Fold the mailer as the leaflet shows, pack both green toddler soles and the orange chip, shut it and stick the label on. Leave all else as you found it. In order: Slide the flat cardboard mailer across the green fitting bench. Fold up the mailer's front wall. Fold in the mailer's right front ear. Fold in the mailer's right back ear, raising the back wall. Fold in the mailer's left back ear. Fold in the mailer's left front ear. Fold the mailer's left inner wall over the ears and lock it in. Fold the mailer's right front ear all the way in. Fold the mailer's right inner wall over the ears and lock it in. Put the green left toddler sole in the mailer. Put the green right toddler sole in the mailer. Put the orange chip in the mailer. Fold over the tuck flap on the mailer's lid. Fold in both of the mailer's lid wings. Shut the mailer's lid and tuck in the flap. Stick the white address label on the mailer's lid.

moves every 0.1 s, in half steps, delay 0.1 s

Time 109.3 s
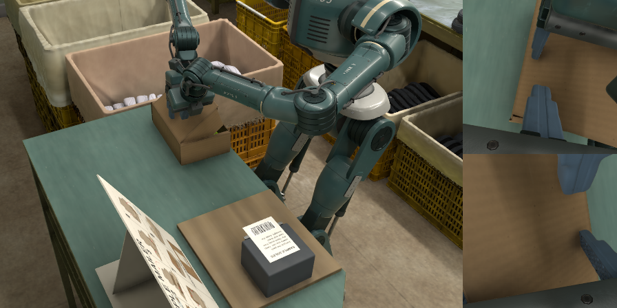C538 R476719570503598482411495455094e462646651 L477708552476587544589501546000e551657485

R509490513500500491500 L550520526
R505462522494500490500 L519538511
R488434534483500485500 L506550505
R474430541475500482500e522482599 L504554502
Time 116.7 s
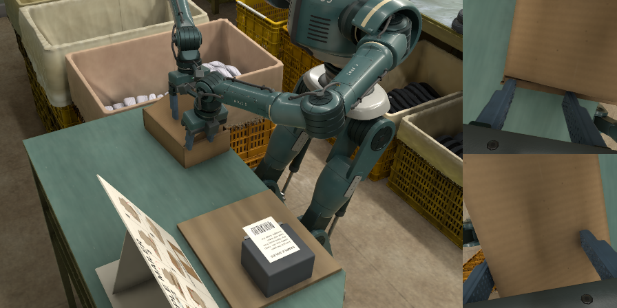C538 R478719570506598483418495442093e461645650 L484722539483596522581501558056e552658484

hold
hold
L503506499498498495500
L503484504499498497460
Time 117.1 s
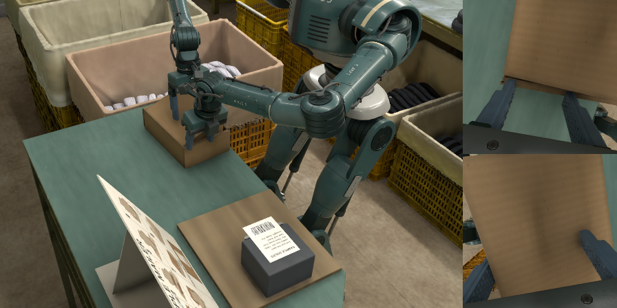C538 R478719570506598483419495442093e461645650 L484722539484596521581501559056e552657484

L508454521507498503460e507478490
L513432542517500510460e517476484
L519440568522500515460
R504510502504500495500 L520468580520500514465
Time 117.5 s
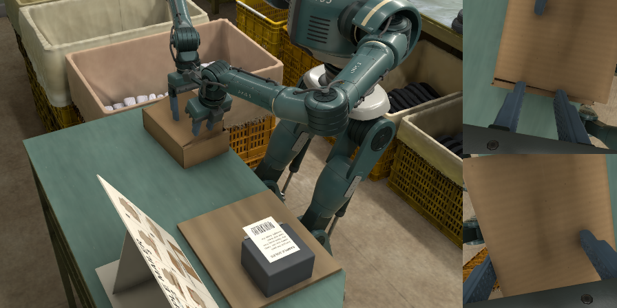C538 R478719570507598483419496442092e461645650 L486712547478593530581500559026e555654482

L513504566520500514500
R503506504503500495517 L506530543517500510500
R503488512498500490500 L501542521511500505500
R500464524493498488500 L498540510
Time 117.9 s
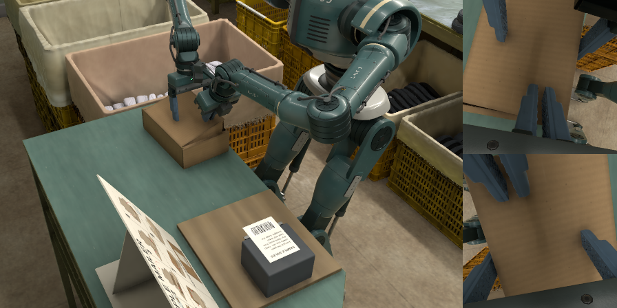C538 R479719571509598484419498442104e462645651 L488715557471587540581500559000e556660482

R482438534485498484500 L497536505
R469434538481498480500 L500530504
R475456526484498486500 L501532503500500500500
L503540504
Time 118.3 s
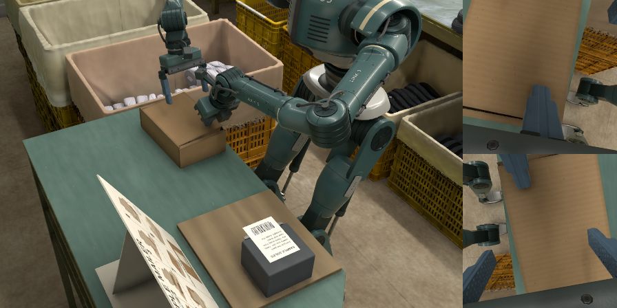C538 R474706578519594473419499441109e464643666 L488719558469586541581501559000e556663483

R498500499 L504542500
hold
hold
hold
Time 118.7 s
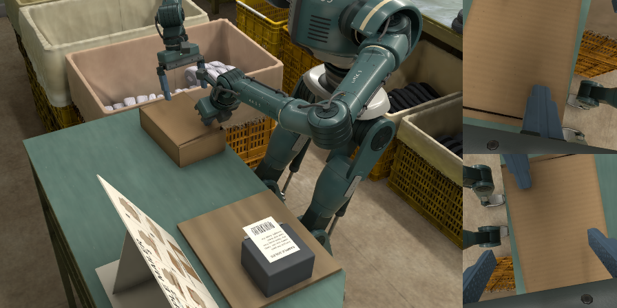C538 R474706578520594473420499441109e465643666 L487719558468585542581501559000e557663483

hold
R496504498
hold
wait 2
R490504511498520486496 L503522499
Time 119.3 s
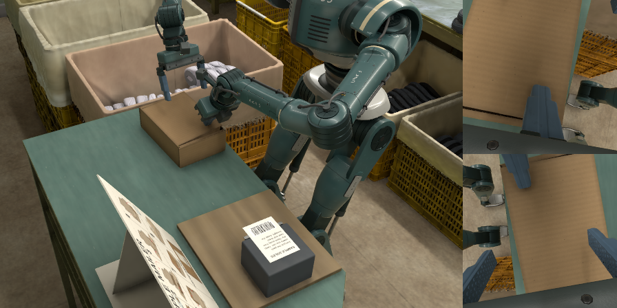C538 R474707577520594473420499441109e465643666 L487719558468585542581501559000e557663483

R485506522495540473492 L503504499
R483506527493550468500e520510551 L502500501
R485502526492550470496e522502552
R485502526492550470500 Le496492500
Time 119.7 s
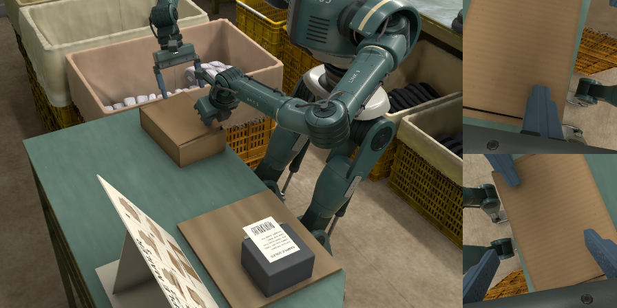C538 R472707582527589463407513465098e468645676 L488718559471586541581500559000e556663483

R485504526492550470496 L499502497
R485506526492550470500
R487506527494548471496
R486504529495548469500 L500500500
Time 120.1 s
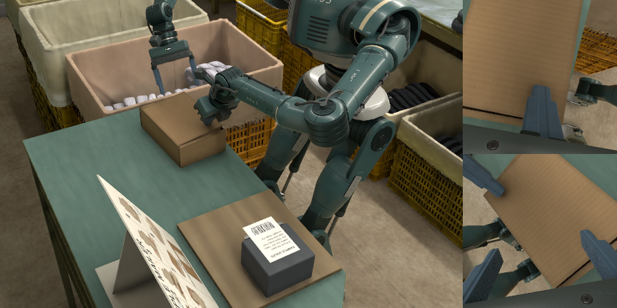C538 R469708587530580448406534498090e474647686 L488719558471586541581500559000e555662483

R485504528492548470496
R485508526492550470500
R488510525494548471496
R490522522493546472500
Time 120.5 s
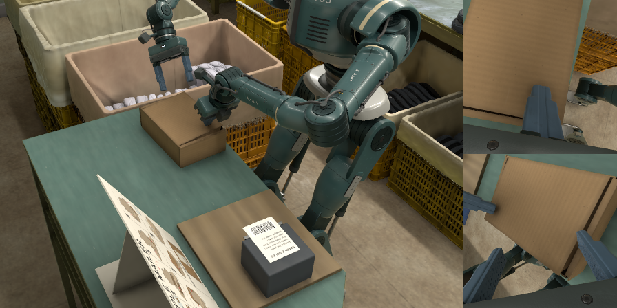C538 R466709593525571434421554528082e481648695 L488718558471587541581500559000e555662483

R491538518494540475500 L501498498
R499556506498524486500 L503478495
R504564495 L509462485499498502500
R505544494500500500500 L524476454496494514500
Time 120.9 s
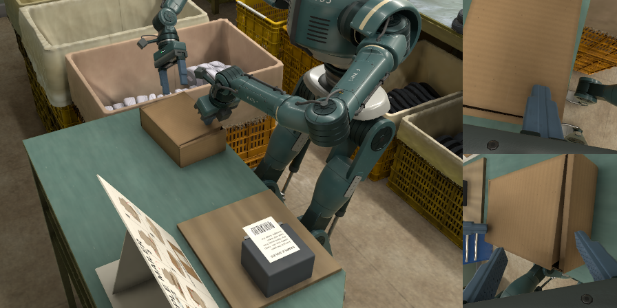C538 R465718595519566427438565543082e482651696 L488715557470586540581500559000e557660481

L539506428490492526500
L536532433486498535500
L522546457482508538500
L505566485484510534500
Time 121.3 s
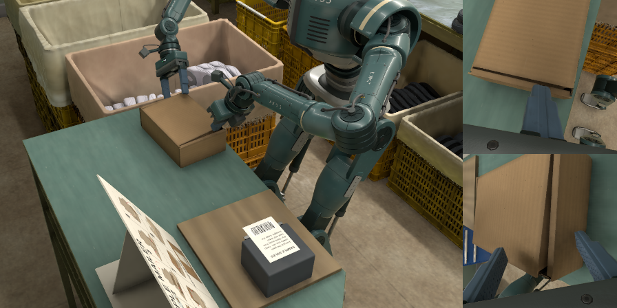C538 R465721595519566427438565543082e482652696 L495717545453582533577521560000e573663474

R501502498 L494572504487508527500
R505500494 L490552513493506514500
R508500488 L490518513497502505500
R508500488 L490502511
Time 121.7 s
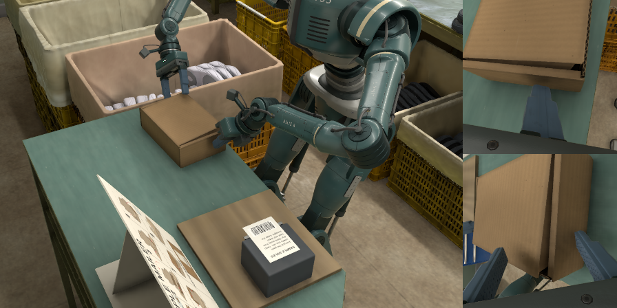C538 R466721594519566427438565543082e481652695 L494729546442576530576537553000e575671476

R508500488 L492500512
hold
hold
hold
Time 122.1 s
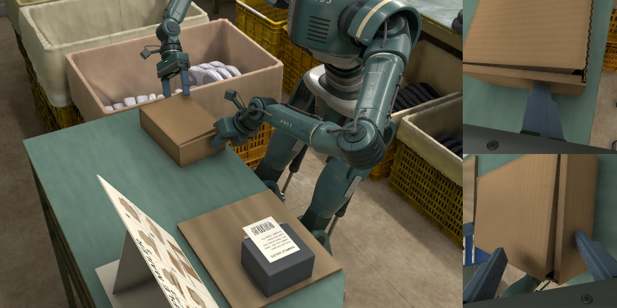C538 R466721593518567428437565544082e481652695 L493729546442576529576537554000e574672477

R507496490500498496500 L494494508504502497500
R504490486502498490500 L490490506505502494500
R498480481509498482500e477490474 L487480505511502485500
R490470475512498475500 L484474501519502478500
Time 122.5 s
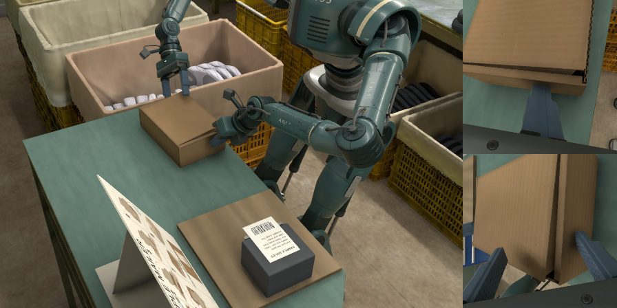C538 R465720592520568430440565546082e479651693 L492728546445578530577533554000e572669477

R485464471517498468500 L480468500524502474500
R483464470518498466500 L478468496524500472500
R481466469519498465500 L474466494523500469500e467464504
R480468468519500465500 L472468493525502470500
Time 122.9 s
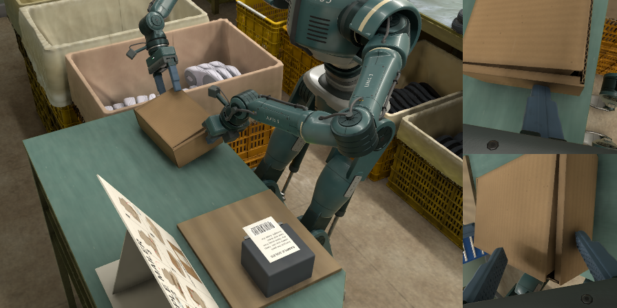C538 R461714589534572440453568556082e472648683 L489723544461582541581509558000e567660476

R476470467519500465500 L471470495525502470500
R475472464516500466500 L470472493525500470500
R475476464516500466500 L468474492525500470500
R473478463516500466500 L468476494527502471500
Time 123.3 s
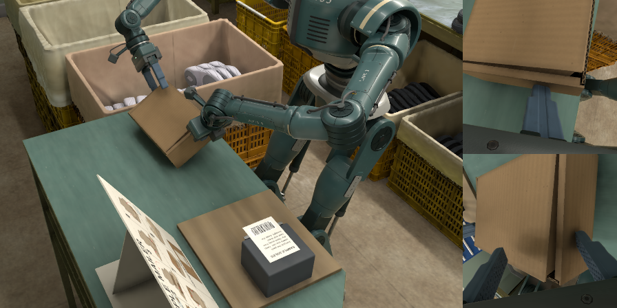C538 R454709584551572452469567567082e465648667 L484717540480581554580481558000e560660479

R471482462516500466500 L468480494527500471500
R472486460516500466500 L467482491524500472500
R476490462515502467500 L468484494523500475500
R482492467513502473500 L472486498521500479500
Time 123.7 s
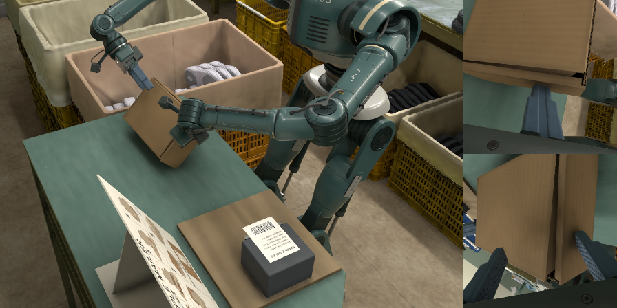C538 R446706579566565463483561578082e462651646 L479714536498574567572455552000e551662486

R494494475506502483500 L482490505515500487500
hold
hold
hold
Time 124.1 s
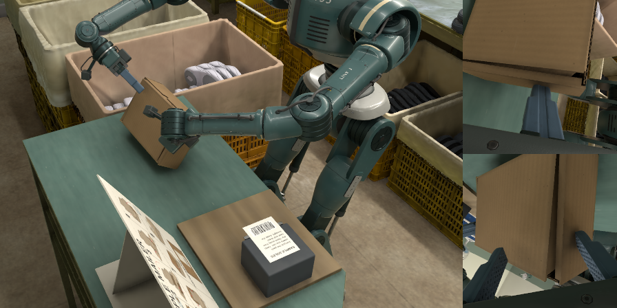C538 R443705576571562467488556582082e462652638 L476713534504569572568445549000e548663489

L494496513
R513500491491502500500 L498498514501500507500e503494495
R523502498485502508500 L506500520495500515500
R534502507478500518500 L516502527486500524500
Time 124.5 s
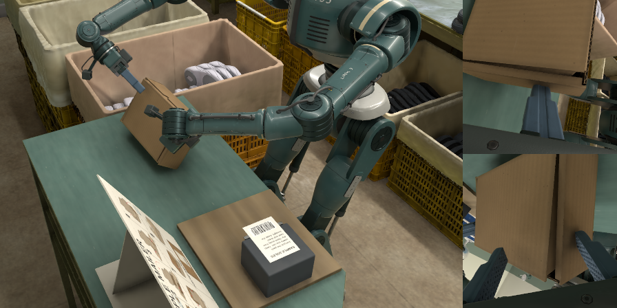C538 R444706577569564466486558580082e462651643 L477714535501571570570449550000e550662487

R542504513475500526500 L522504533484500530500
R544506514472500527500 L522508533482500534500
R544510514472500527500 L523512531482500534500
R544514514472500527500 L521514530479500534500
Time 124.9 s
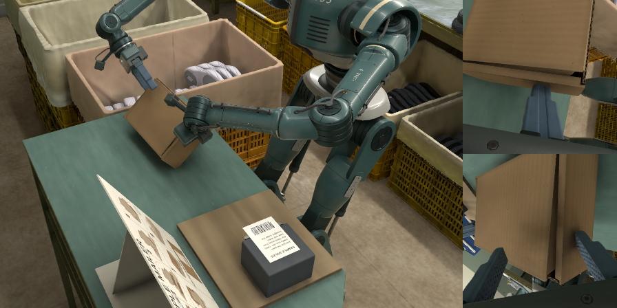C538 R452708582555571456473566570082e464649665 L483716539485580559579473556000e559660480

R544516514472500527500 L521516530479500534500e529486481
R543520516474500527500 L521518530482500534500e523484484
R542524515474500527500 L519522529482500534500e519492489
R541528512473498529500 L517522526482500534500
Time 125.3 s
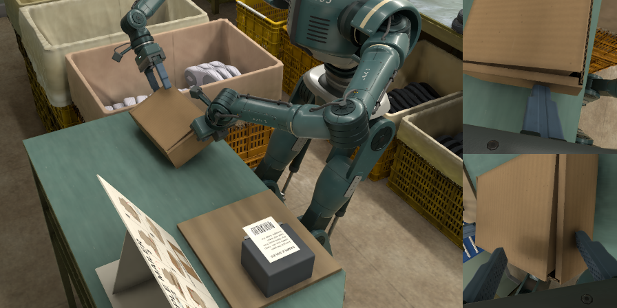C538 R459712587539573444458568559082e471650681 L488721543467583545581501558000e565658476

R539530512473498529500 L517524526482502534500
R537530511475498526500 L515524525483502532500
R533528509476498522500 L511522523484502530500
R527524504480498519500 L506520520486500524500
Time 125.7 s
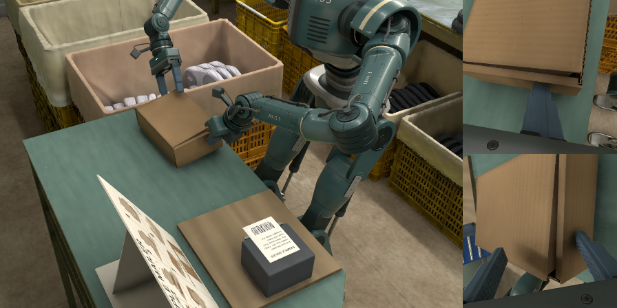C538 R464719591524570432443566549082e479652692 L492727546450580533579527555000e569662476

R522518499484496515500 L503514517491500520500
R517512497489496508500 L499508515495502515500
R514506493
R512502493
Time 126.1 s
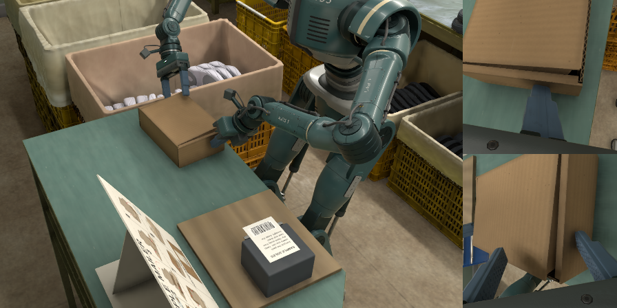C538 R466721593517567428437564544082e481652695 L493730547442577528576538553000e571668477

L494496508
hold
R511502492
R500502500 L497496501
R489502508495496496500 L500492491502500501500
R487502509 L502462486
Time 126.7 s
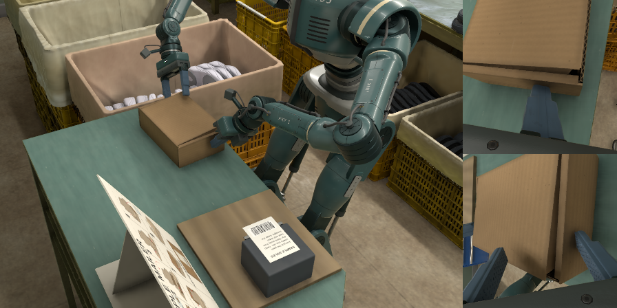C538 R465721593519567428437564543082e481653695 L493729546442576529576537553000e572667476

L504428486502498496500e504444482
L499426502507496486500
L491448518512494475500
L484468530514494469500
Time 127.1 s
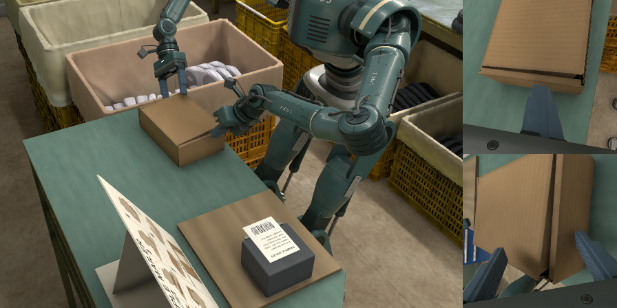C538 R464721594520566427437566542082e481653695 L493717546446579530577531556000e569657474

L479476534514494467500
L469490547513500468500
L461504559512506470500
L471524548509506480500
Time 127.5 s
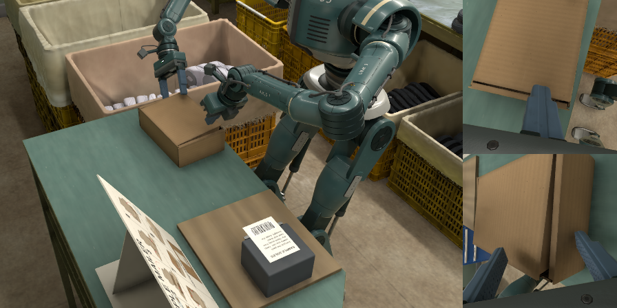C538 R464721594520566427437566542082e481653695 L487713554465586537580507560000e555654481

L487540523
L498548504
L500540500
L500526500
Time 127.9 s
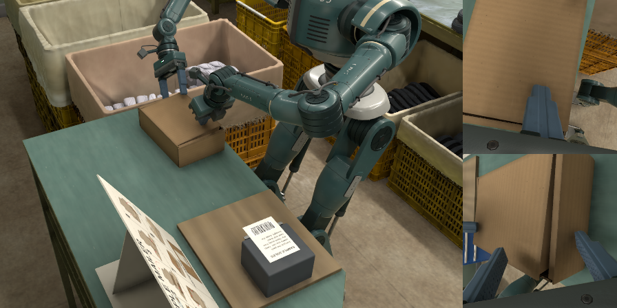C538 R464721594520566427437566542082e481653695 L484721559471587541581500558000e552659485

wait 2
R498500499
hold
R500498500
hold
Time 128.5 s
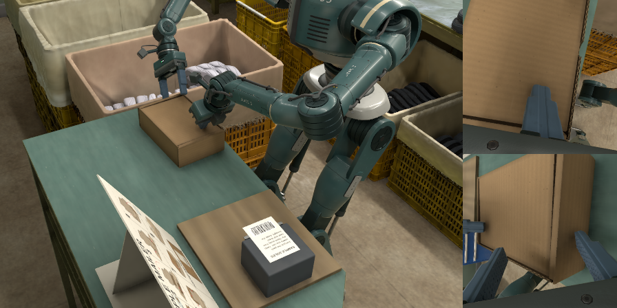C538 R464721594520566427437566542082e481653695 L484722559470586541581500558000e552659485

hold
R500500500
hold
R500496500 L502504496
R494472504 L507472486500498496500e505474489
R490444506501496503488 L514436469497492492514
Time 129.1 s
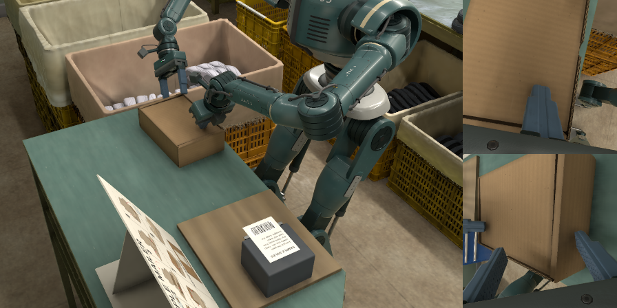C538 R464720594520566427437566542082e482652696 L484722558471587541581500558000e552658484

R484440501500482513500 L525432441494478488500
R479456492499466522478 L537458418493466481525
R476478484499456526500e472498469 L538482401493460477500
R477492483500454529485e469498463 L540488397492458474518
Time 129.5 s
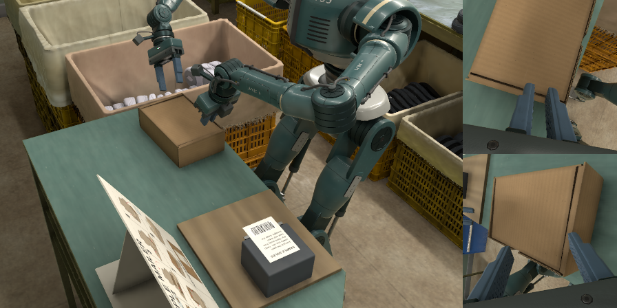C538 R460710594524568431425558530058e480650694 L490710545473591533569494572024e561649477

R479500483499456530500 L541490398492456474500
R480504482500456529486 L541490400492456474513
R478504481502456529500 L539492399490458475500e542472482
R478502481502456529486 L538492401487458476506
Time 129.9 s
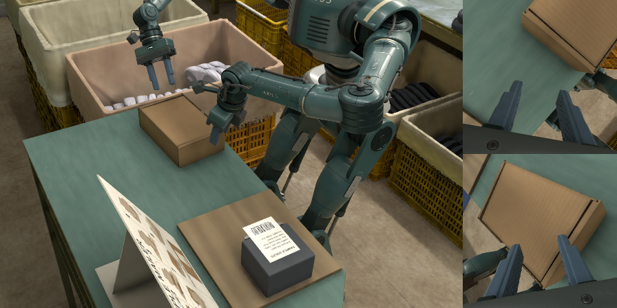C538 R456710590531573440408540502035e474651685 L499708524482596521541488590048e572644472

R479502483499456530500 L538492405482458478500
R482504483499456530486 L536494409475460482500
R480504482500456529500 L532496413471462486500
R480504482500456529485 L531496420468464487500
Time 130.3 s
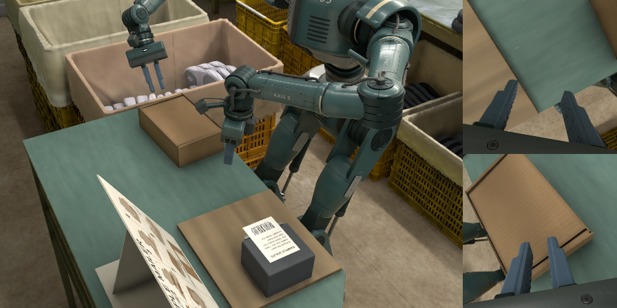C538 R452711587532580449406519471012e469652677 L507706504492600503511498599052e578640470

R479504483502454529500e481494460 L530498423466466488500e503482499
R479504483500456529500e486492465 L530498423464466487500e499480502
R485502489500472520500 L530498423464466487500e497486501
L530496423466466488500e495492502
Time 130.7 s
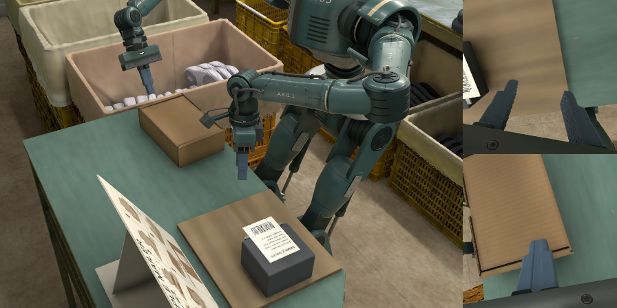C538 R447711583530586459418501443000e466651670 L514706487503597478487523596052e578637470

L530496426466466488500e492492503
L531496424464466487500
L530498423464466487500
L528498427468468489500
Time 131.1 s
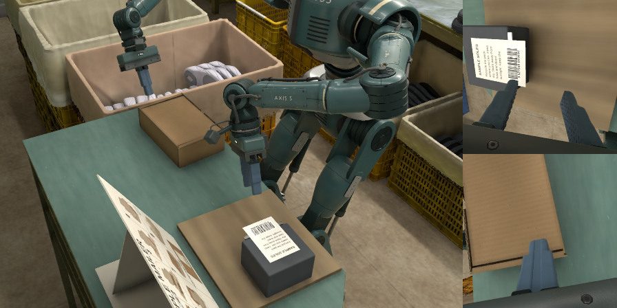C538 R447711583529587459419500442000e466651670 L520705471520588457467547582052e576636471

L520498452478478494500
hold
hold
hold
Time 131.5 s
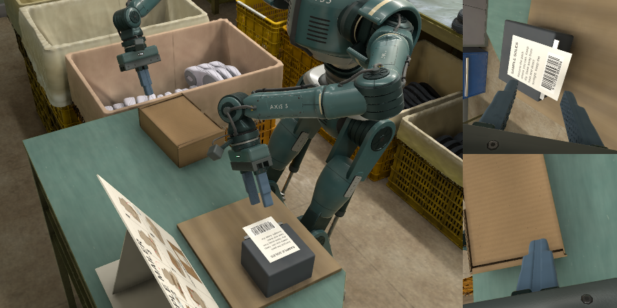C538 R447711583529587459419500442000e466651670 L524705463529581449459558570052e575636471

hold
hold
R502500501 L498502499
hold
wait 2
